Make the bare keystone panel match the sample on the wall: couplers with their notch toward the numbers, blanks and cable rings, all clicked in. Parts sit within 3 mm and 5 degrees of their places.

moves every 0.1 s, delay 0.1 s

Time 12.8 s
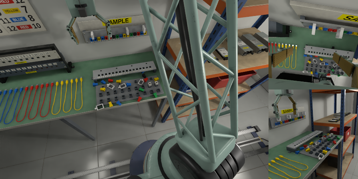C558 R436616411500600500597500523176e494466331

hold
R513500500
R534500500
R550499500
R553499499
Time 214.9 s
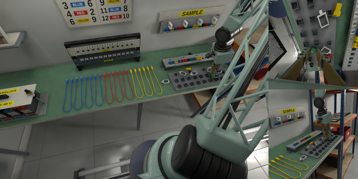C558 R647671395531595498507499600031e600482356

hold
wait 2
R500500500500500500486
hold
hold
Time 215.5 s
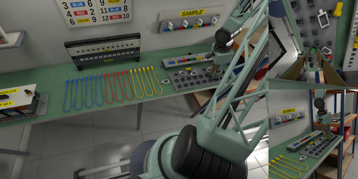C558 R647672395531595499507499600031e600482357

hold
hold
hold
hold
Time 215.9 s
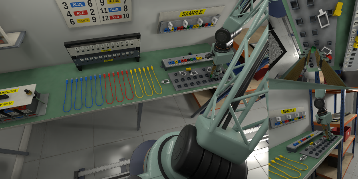C558 R647672395531595499507499600023e600482357

hold
R500490501
R500481504
R499478516500498500500
R499483532500495500500
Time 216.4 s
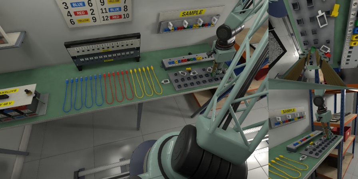C558 R647666397532595499507499600023e599480354

R498488545499493500500
R498491550500492500500
R497492552500491500500
R498492552501490500500
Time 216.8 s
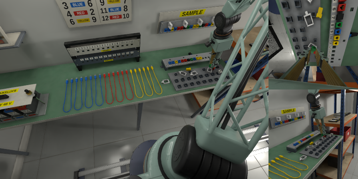C558 R646661416531595500497501600023e595480357

R498492552502490500500
R498494550502490500500
R499495546502492499500
R499499540502494499500
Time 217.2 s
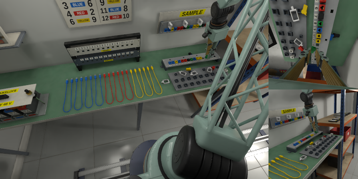C558 R644658438530595503483502599023e592486364

R499506528502496500500
R500510517502497500500
R501508508
R501503502
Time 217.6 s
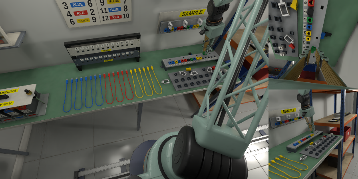C558 R643661449530595505478501597023e591492370

hold
hold
R500500500500494500500
R500500500500489500500
